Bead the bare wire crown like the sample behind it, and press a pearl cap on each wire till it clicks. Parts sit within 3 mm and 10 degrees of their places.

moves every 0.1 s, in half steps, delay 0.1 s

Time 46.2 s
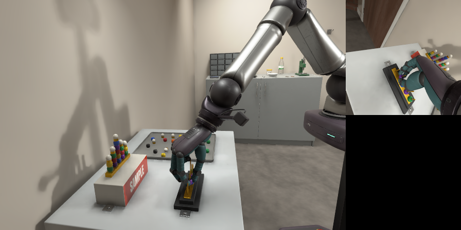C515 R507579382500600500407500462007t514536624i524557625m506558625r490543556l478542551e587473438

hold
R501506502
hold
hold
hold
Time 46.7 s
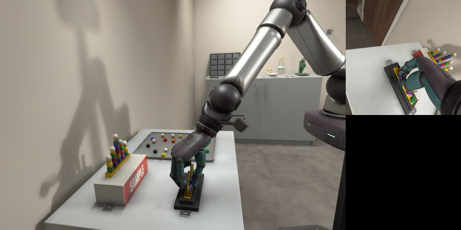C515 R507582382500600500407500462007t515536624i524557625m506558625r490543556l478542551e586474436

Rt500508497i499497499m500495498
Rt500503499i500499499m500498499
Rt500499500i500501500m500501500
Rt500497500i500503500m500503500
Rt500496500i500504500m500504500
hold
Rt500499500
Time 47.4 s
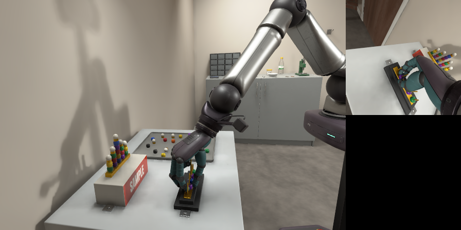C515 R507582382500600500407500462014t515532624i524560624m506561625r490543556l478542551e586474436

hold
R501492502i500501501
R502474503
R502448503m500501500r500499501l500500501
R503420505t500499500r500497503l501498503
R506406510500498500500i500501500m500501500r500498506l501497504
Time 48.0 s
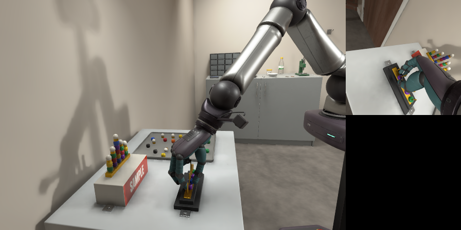C515 R507577382500600500407500462016t515531624i524562625m506563625r490542557l478542552e588472440

R511408529500494500500m500501500r500500505l500499504
R518422552500488500500r500500503l500500503
R526444583500482500500r500500502l500500503e530476601
R533466607500478500500r500500502e531486622
R539488624499474498500e529498635
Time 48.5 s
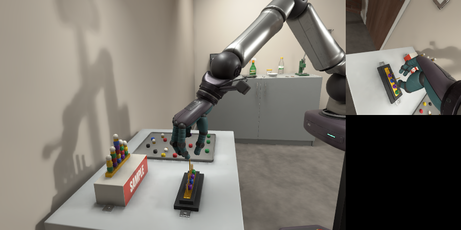C515 R509561389499600500410500457018t515530624i524563625m506564625r490541562l478540557e594466451

R541502627499472498500r500500502l500500501e530510639
R541516627499470498500
R541528627500472500500r500500502
R541536627500472500500r500499501l501499501
R541542623500472500500
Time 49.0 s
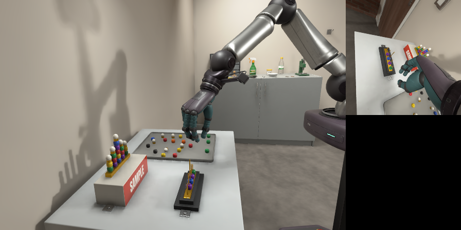C515 R517562416500600500420500439018t515531624i524563625m506564625r490541565l478540559e600468481

R538548618500474500500
R535552610500476500500
R531552591500480500500
R524548570499484498500e520568574
R517540546499488498500
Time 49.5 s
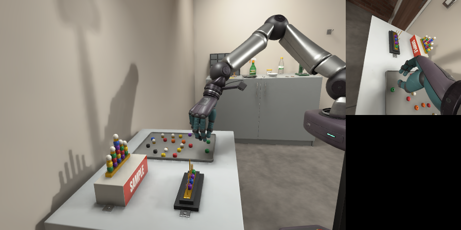C515 R525573441499600500433499426018t515531624i524563625m506564625r491540566l479539560e608482507

R510530527
R506518513
hold
R502502499
hold
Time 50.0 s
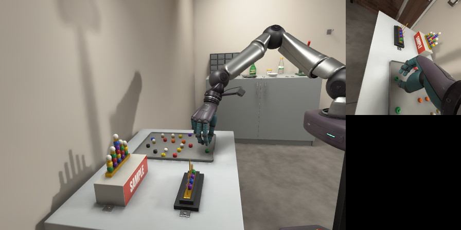C515 R527579447500600499437499422018t515531624i524563625m506564625r491540566l479539560e609489514

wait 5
R502500499
hold
hold
R501514497
R501530497
R502540499
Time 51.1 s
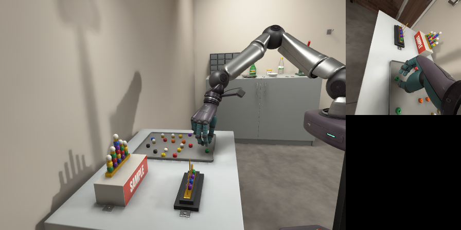C515 R527581447500600499437500422018t515531624i524563625m506564625r491540566l479539560e608490513

R502536499
R504526500
R503516498
hold
hold
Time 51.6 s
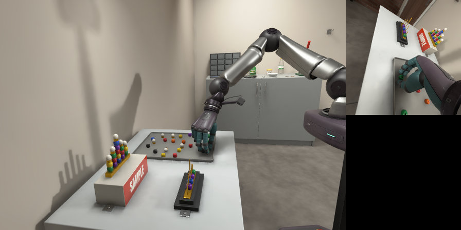C515 R527587447500600499437500422018t515531624i524563625m506564625r491540566l479539560e606492514

hold
Rt500504500i500496500m500496500
hold
Ri500495500m500495500
Rt500503500i500495500m500495500
Rt500503500i500495500m501500500
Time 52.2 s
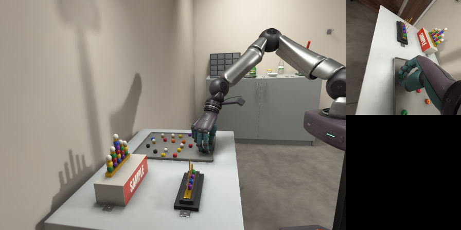C515 R527587447500600499437500422010t515534624i524559625m506560625r491540566l479539560e606492514

Rt500498500i500495500m500501500
Rt500501499i499499499m500498499
Rt501507498i499497498m500495498r500501499l500501499
R502496499t501509498r500500497l500500497
R498478489501502502500t501507498i499498499m500497499
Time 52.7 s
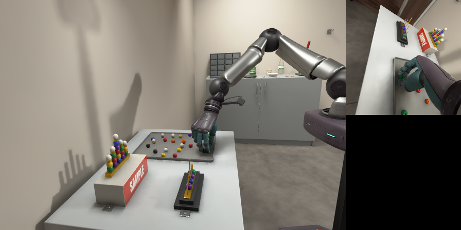C515 R527587447500600499437500422008t515534624i524556625m507558625r491540565l479539559e606492514

R495458477501504502500t501508498m499496499r500500497l501500497
R493438448500510500500i499496499m499495498r500500497
R493430424500514500500t501508498l501501498
R497430401500518500500r499500497l500500498
R501434388500520500500t500508498l500500498
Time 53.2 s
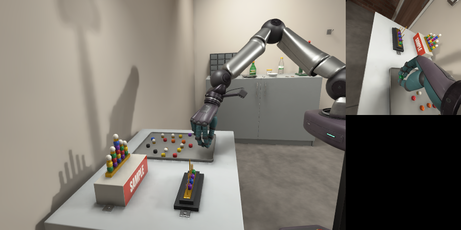C515 R526577437500600500433500426007t515535624i524556625m506558625r491540561l479540555e605484507

R503440380500522500500r500501497l500500498
R501446380500524500500
R491452379500524500500
R476456378498524501500r499501498l500501499e486456367
R458462383499524503500e477478375
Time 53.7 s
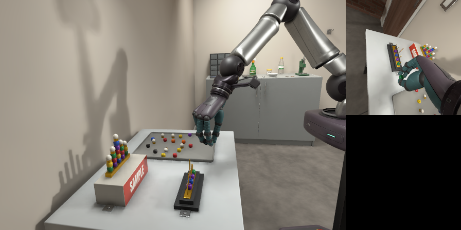C515 R525565412501600500421500439007t515535624i524556625m506558625r491541558l479540553e603465479

R444470387501524502500
R433484391500526500500r500502499l500501499
R430496395500526500500t500510497
R437514402500522500500t500511497m500495498
R449530414499518503500t501512496i499495498m500494497
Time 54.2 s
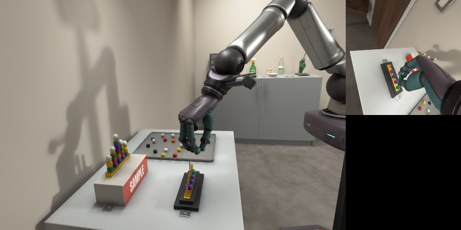C515 R512561387501600500411501455007t515535624i524556625m506558625r490543556l478541551e596465453

R467548436499514503500
R481556458499510503500
R492550479
R497538492t500507498i499496499m500495498
R502520499
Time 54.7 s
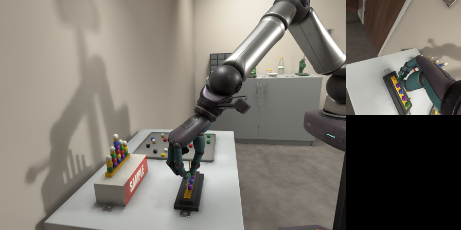C515 R505572375500600500407500462007t515535624i524556625m506558625r490543556l478541551e588472436

hold
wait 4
R502498503
R500498504
hold
hold
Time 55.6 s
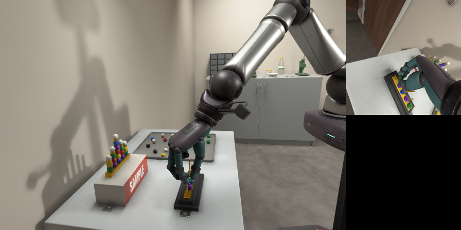C515 R505573375500600500407500462007t515535624i524556625m506558625r490543556l478541551e588473436

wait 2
R503500501
R503502501
R503506501
R503510501
R503512501
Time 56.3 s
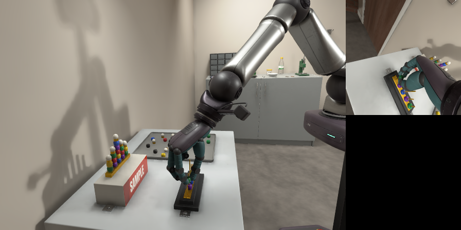C515 R505574375500600500407500462007t515535624i524556625m506558625r490543556l478541551e588473435

R501512502
R501512502
R501514502
R501514502
R502512503
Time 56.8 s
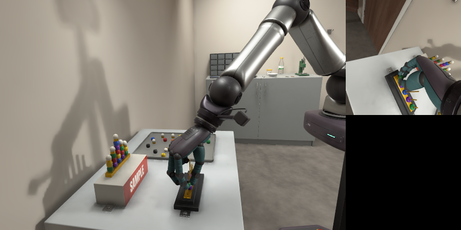C515 R505577375500600500407500462007t515535624i524556625m506558625r490543556l478541551e587474434

R502512503
R503512501
R503512501
R501512502
R502512503
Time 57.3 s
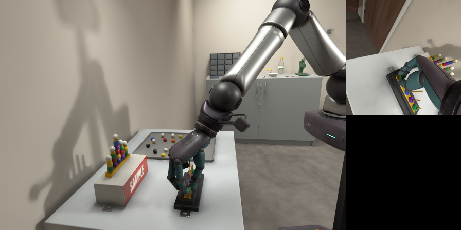C515 R505580375500600500407500462007t515535624i524556625m506558625r490543556l478541551e586475433

R502512503
hold
hold
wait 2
Rt500504499i500498499m500498499
Rt500499500i500499500m500499500
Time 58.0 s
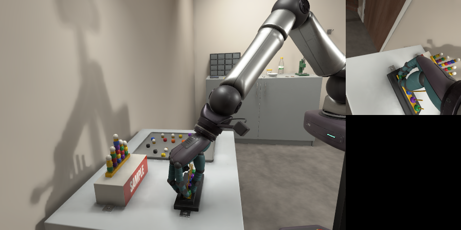C515 R505582375500600500407500462007t515535624i524556625m506558625r490543556l478541551e586476432

Rt500498500i500502500m500502500
Rt500496500i500504500m500504500
Rt500496500i500505500m500505500
Rt500498500
Rt500499500i500504500r500498504l500500502
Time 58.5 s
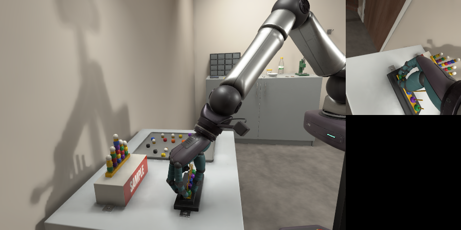C515 R505582375500600500407500462015t515531624i524560625m506562625r490543556l478541551e586476432

Rr500499504l500499503
R501486502r500498507l501498506
R501466502
R501438502r500500503l500500503
R500414504r500500502l500500502e517474539
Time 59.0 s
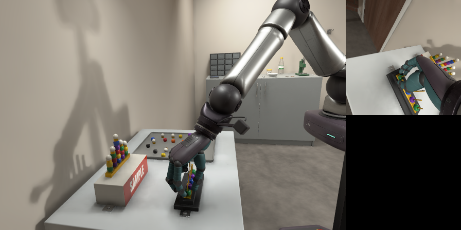C515 R505580375500600500407500462019t515530624i524564625m506564626r490541563l479540556e586475432

R501406516r500500502l500500502e520470547
R500414538l501499502e521470553
R500432564r500500502e522472559
R499452593500502500500e523474571
R496470615e521480579
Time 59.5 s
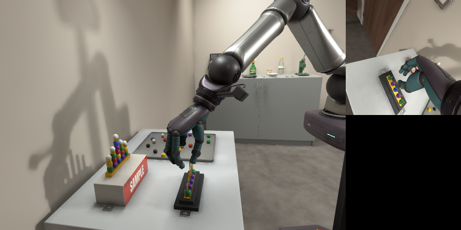C515 R505563380499600500407499462019t515530624i524564625m506564626r490541565l479539559e591469442

R496488627
R496502630
R496512630
R496520630
R496528630
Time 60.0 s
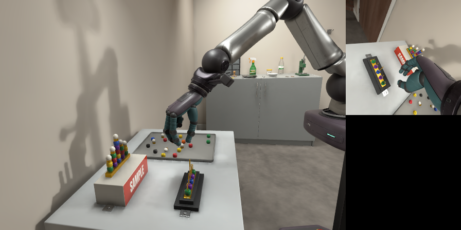C515 R504561409499600500407499463019t515530624i524564625m506564626r490541566l479539560e595466463

R496534627
R497538624500502500500
R497542620
R497546613
R497546598
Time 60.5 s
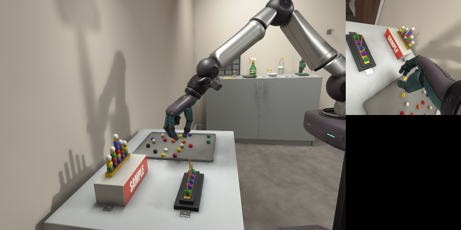C515 R502568434499600500407499464019t515530624i524564625m506564626r490541566l479539560e596469477

R498546581
R499540559
R500532538
R500520519
hold
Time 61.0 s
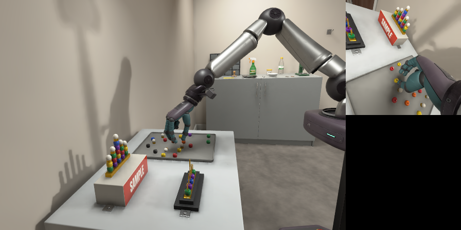C515 R501577450499600500407499464019t515530624i524564625m506564626r490541566l479539560e595476488

hold
R503500501
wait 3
R502498499
hold
R502500496
hold
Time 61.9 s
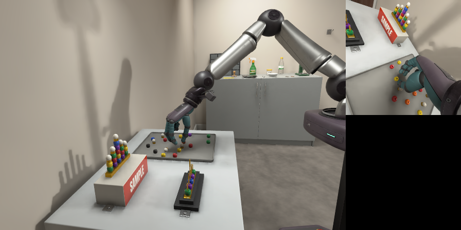C515 R501579451499600500407499464019t515530624i524564625m506564626r490541566l479539560e595477489

hold
hold
R501514502
R501530502
R503540501
R502536499
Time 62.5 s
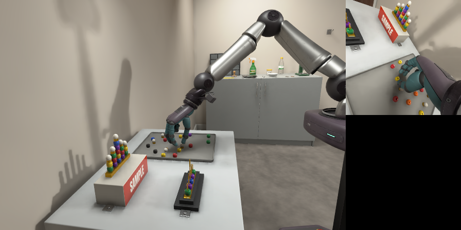C515 R502581451499600500407499464019t515530624i524564625m506564626r490541566l479539560e594478488

R502526499
R502514499500500500500
hold
R503502501
hold
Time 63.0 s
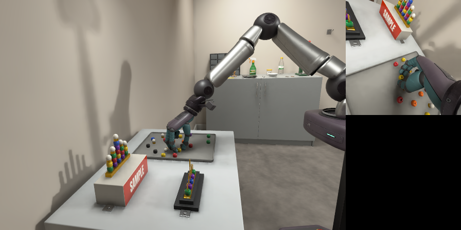C515 R502587451500600500407500464019t515530624i524564625m506564626r490541566l479539560e591480488

hold
hold
Rt500505500i499495500m500494500
hold
Ri500495500m500494500
Rt500504500i500495500m500494500
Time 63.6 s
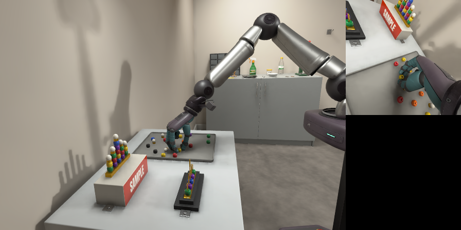C515 R502587451500600500407500464012t515533624i524560626m506560626r490541566l479539560e591480488

Rt500499500i500494500m500499500
Rt500501500i500497500m500498499
Rt501507498i499498499m500496498r500500499
Rt501513496i499497498m499495497r500500497l500500498
R502496499l501500497
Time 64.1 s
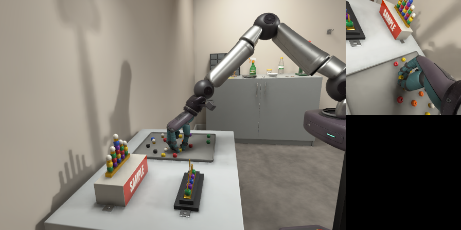C515 R502587451500600500407500464008t515533625i524557626m507557626r490541566l479539559e591480488

R504478491500502500500t501511497i499495498m500495498r500500497
R505458478500504500500t501509497r500500497l501500497e513474480
R510440447500510500500r500500497e516452443
R516436420500514500500m499494498r500500497l500500498
R519438394500518500500r500500497l500500498
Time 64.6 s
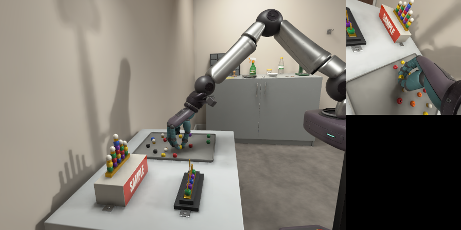C515 R502580446500600500406500467007t515535624i524557626m507557626r490540561l479539555e594473480

R523448382500520500500
R522458376500522500500t500509498r500501497l500501498
R524468375500522500500
R523476378500522500500
R523484382500522500500
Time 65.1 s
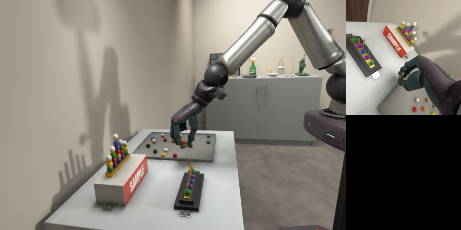C515 R506571423500600500402500481007t515535624i524557625m506556626r490541557l479540552e597464455

R520496396501518502500t500510497r499501499l500501499
R516506415501514502500
R512516443501510502500
R507518470500506500500
R504512488
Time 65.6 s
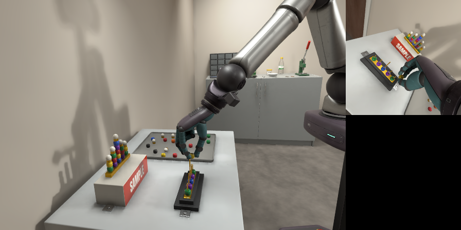C515 R510571402500600500400500493007t515535624i524557625m506556626r490542556l478541551e601463432

hold
R503500501t499511496r500501499l500501500
hold
Ri499494498
Rt500511497m500494497
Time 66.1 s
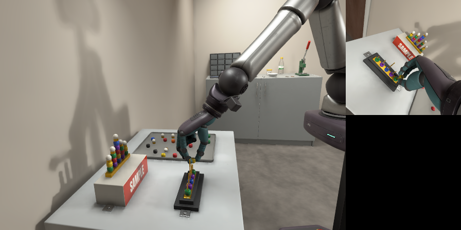C515 R511573400500600500400500495006t515535624i524557625m506557626r490543556l478542551e601464429

R501504502
R501508502t500512497
R501512502
R501512502t501513496
R502512503m500493497
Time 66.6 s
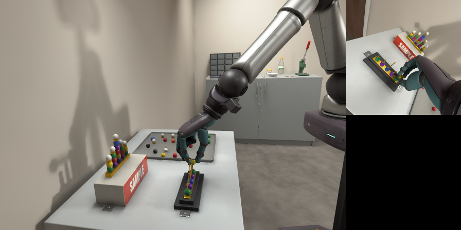C515 R510574400500600500400500494006t514535625i524556625m506557626r490543556l478542551e600465428

R502512503
R501514502i498494498
R501514502
R501512502
R503510501
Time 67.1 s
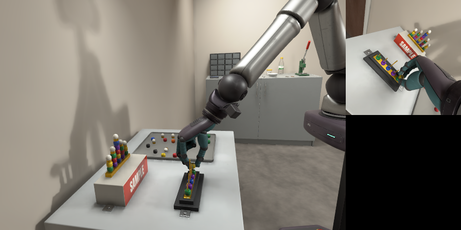C515 R510578400500600500400500495006t514535624i524557626m506557626r490543556l478542551e599466426

hold
hold
R502500503
hold
hold
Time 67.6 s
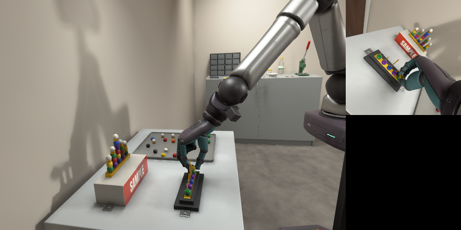C515 R510579400500600500400500494006t514535624i524557626m506557626r490543556l478542551e599466426

hold
hold
R502500503
hold
hold
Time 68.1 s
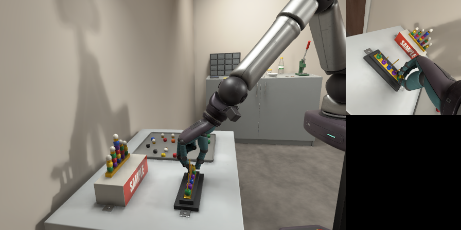C515 R510579400500600500400500494006t514535624i524557626m506557626r490543556l478542551e599466426

hold
hold
hold
Rt500506498i499497499m500497498
Rt500499500i500501500m500501500
Rt500498500i500502500m500502500
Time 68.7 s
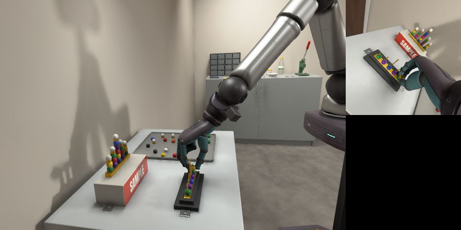C515 R510579400500600500400500494007t515535624i524557626m506557626r490543556l478542551e599466426

Rt500496500i500504500m500504500
Rt500494500i500506500m500507500r500499502l500499502
R501498502t500496500i500506500r500499504l501498503
Ri500503500m500503500r500497505l501498506
Rt500501500r500499506l500499504
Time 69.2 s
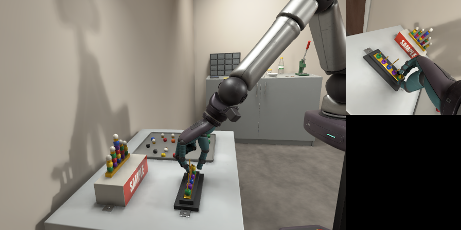C515 R511579400500600500400500495020t515529625i524564626m506565626r490542559l478540553e599466426

R501488502r500500504l500500502
R500474504i500499500r500500504l500500502e502488522
R495464519r500500502
R490464541r500500502
R481472573r500500501l501500501
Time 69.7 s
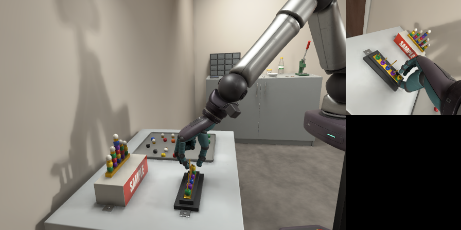C515 R510576401500600500400500494019t515530625i524564626m506565626r490540565l478540558e599465429

R474480598
R468484619l501500501
R466488627
R465494630
R465498630
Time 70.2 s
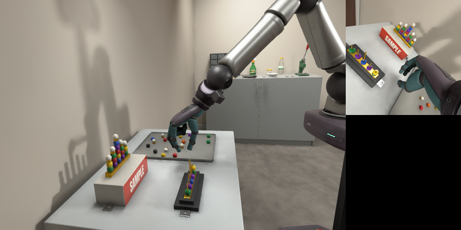C515 R504571424500600500400500494019t515530625i524564626m506565626r490540566l479540559e596464449

R463500631
R465502630
R465506630
R465508630
R466512627
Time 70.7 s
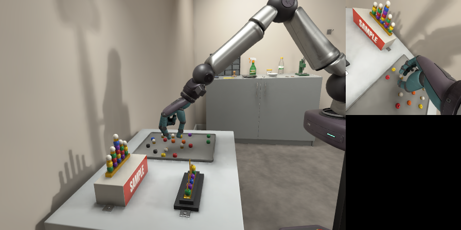C515 R495572452500600500400500494019t515530625i524564626m506565626r490540566l479540559e593469471

R467514622e492552597
R472520607
R476522590
R483522564
R489522540
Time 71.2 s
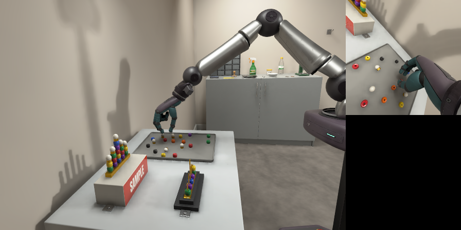C515 R488576476500600500400500494019t515530625i524564626m506565626r490540566l479540559e591480488

R495516519
hold
hold
hold
hold
